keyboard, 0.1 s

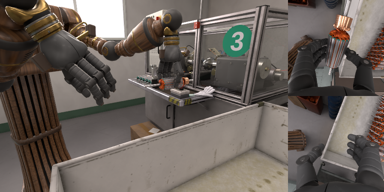R -124 102 365, 39 88 29, 78 -14 -61, 62, tips 0 -41 145, 23 39 147, 0 39 147, -23 39 147. L 107 143 620, 1 100 -5, 48 -5 -88, 41, tips 0 29 144, 23 -27 146, 0 -30 147, -23 -33 147. Camera 1198, -1 30 95, 100 3 0

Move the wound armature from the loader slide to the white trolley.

R> d2 r4 w4 i1 e3 x1 L> a12 r3 s20 x15
